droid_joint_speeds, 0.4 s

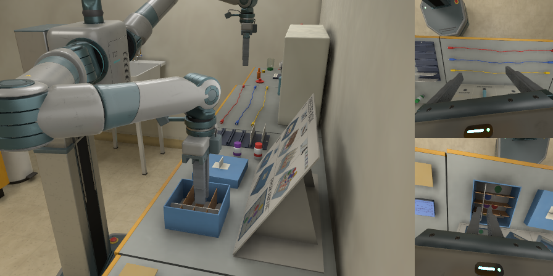R joints 103 79 -105 124 -90 87 -125, 446 -440 86, 0 0 -100, 18 98 0, 18. L joints -33 128 30 99 120 -77 26, 560 446 243, 0 0 -100, 0 100 0, 128. Torso joints 732. Base. Camera 520 -1123 539, -8 91 -40, 100 8 -1

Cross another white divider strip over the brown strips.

[0.02, -0.56, 0.00, 0.05, 0.09, -0.10, 1.24, 0.86, 0.00, 0.00, 0.00, 0.00, 0.00, 0.00, 0.00, 0.00, 0.000, 0.000, 0.000, 0.000]
